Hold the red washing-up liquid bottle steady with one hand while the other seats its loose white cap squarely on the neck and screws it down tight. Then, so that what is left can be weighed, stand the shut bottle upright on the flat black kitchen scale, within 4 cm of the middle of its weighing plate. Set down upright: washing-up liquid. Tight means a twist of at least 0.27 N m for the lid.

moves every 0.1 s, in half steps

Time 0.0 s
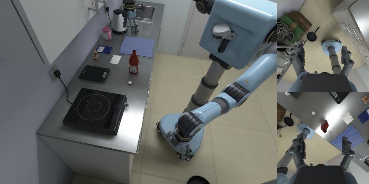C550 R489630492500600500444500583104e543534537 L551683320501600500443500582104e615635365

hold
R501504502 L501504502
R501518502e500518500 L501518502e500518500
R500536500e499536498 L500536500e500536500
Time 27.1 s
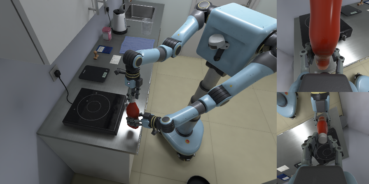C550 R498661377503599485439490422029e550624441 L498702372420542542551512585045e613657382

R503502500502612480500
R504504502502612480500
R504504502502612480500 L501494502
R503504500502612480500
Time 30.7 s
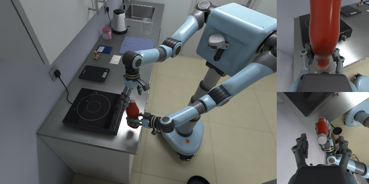C550 R499662377504599485563509577090e550625442 L497701372420542542551511585045e613657382

R501496502495392517500
R501496502497392518500
R501496502497392518500
R501496502497392518500
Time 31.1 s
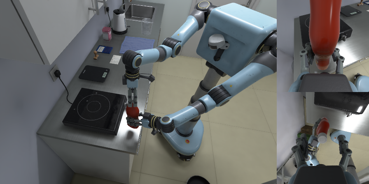C550 R498662377504599484487516598090e550625442 L497701372420542542551511585045e613657382

R501496502498392517500
R501496502498392517500
R501496502495392517500
R501496502495392517500
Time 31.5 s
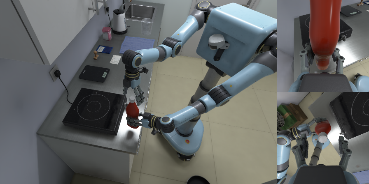C550 R498662377505599484419513557090e550624442 L497702372420542542551511585045e613657382

R501496502497392518500
R501496502497392518500
R503496500497392518500
R501496502497392518500
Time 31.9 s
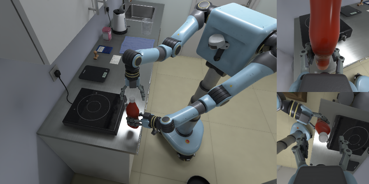C550 R498661377504599484402501481090e550624442 L497701372420542542551511585045e613657382

R501496502498394517500
R501498502497414513500
R503498500496438508500
R510502500493468498500 L505492503501502502500
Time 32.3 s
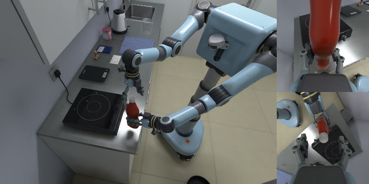C550 R499661377505599484428493431090e550624442 L497701372420542542551511585045e613657382

R516508497489490486500 L512488506503506500500
R520512496481500477500 L516488507504510499500
R520514496479502474500 L518486509506512501500
R522514498479502471500 L518486509504512502500
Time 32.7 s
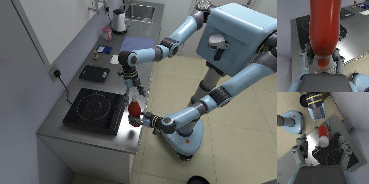C550 R502664376521593472427496431090e548627445 L500699373423540549557509582045e614658381

R523514497478502469500 L518486509504512502500
R523514497476502470500 L518486509504512499500
R522514498476504473500 L518484509504512499500
R522514498474504475500 L518484509506512501500
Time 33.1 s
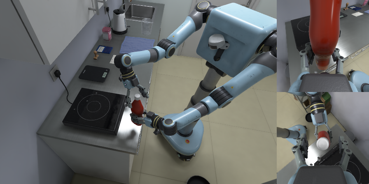C550 R507667375539581456425500434090e545632450 L504697375427539557564506577045e614658379

R522514498474502475500 L518484509506512501500
R520512499474502475500 L516484507504512502500
R520512499474504475500 L516484507504512502500
R520514502473504476500 L518484509506512501500
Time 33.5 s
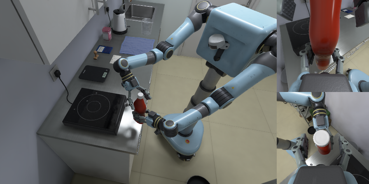C550 R511670375551562441424501435090e545640456 L507694377432536564570504571045e614657378

R520514502473504476500 L518484509504510499500
R520512502473504476500 L518484509504510499500
R517512502471504477500 L518486509506512501500
R518512503470504478500 L516486507504514502500
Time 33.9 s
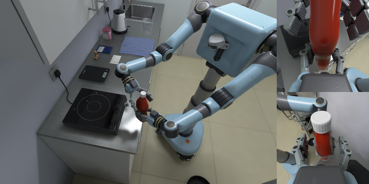C550 R514673375558539428422501438090e546647461 L511691378438533571576502566045e614657377

R517512505471504480500 L516486507504512502500
R514510504477504485500 L513488507504508499500
R510506502483502488500 L511490507503506500500
hold
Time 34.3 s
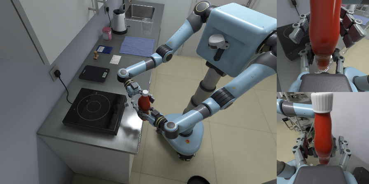C550 R516675376559521422420500439090e548652465 L513689380442532575579501561045e614655375

L503496500500502500500
R501498502
R501498502500500500500
R501498502500500500460
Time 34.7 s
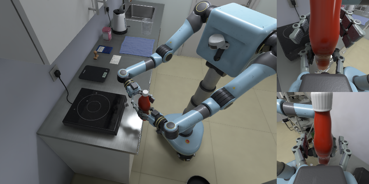C550 R516675376559521422420500439090e548652465 L513689380443532575580500560045e614655375

R503498500500500500460
R503498500500500500460
R503498500500500500460
R501498502500500500460
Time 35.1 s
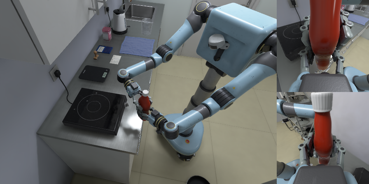C550 R516674375559521422420500440048e548652465 L513689380443532576580500560045e614655375

R501500502500500500460
R503500503500500500490
R504498502500500500490
R503498500500500500490
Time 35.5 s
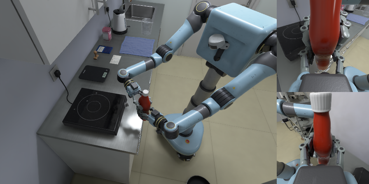C550 R516675376559521422420500439047e548652465 L513689380443532576580501560045e614655375

hold
hold
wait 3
L500496500500498500540
L500496500500498500540
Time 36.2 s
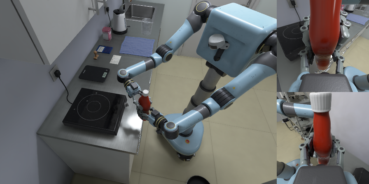C550 R516675375559521422421500439047e548651465 L513689380443532575580501560047e614655375

L502498499502500499540
L503502500502500499540
R501496502 L502500499500500500535
L501500502
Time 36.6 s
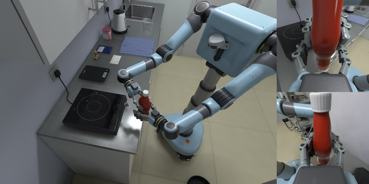C550 R517675375559521422420500439047e548652465 L513689379443532576580500560096e613655375

hold
hold
R496492508 L509496492
R487482518 L521490478
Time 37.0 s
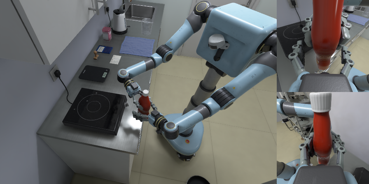C550 R516674376559521422420500439047e548652465 L513689379443532576580500560104e614655375

R474474534500504500500 L531484465
R462466546500508500500 L538478454
R455472552500516500500 L541476449
R451480550497528500500 L541476449
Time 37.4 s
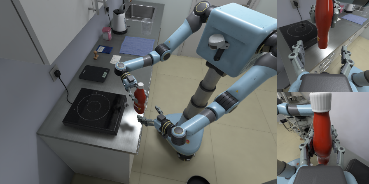C550 R508669385554521419417500445047e546655472 L520685369442532575580500561104e619658370

R449490549497536500500 L538480454
R451494547497538500500 L534482462
R452494546499538498500 L524486476
R451496547499538498500 L511494488
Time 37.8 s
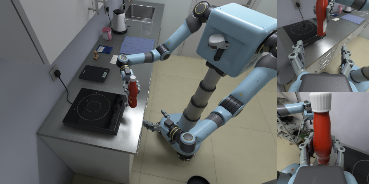C550 R498668395530521407405500469047e550664486 L527681361443532575580500560104e624659366

R449496549498538501500
R451498550498538501500
R452496552500538500500
R450496553500538500500
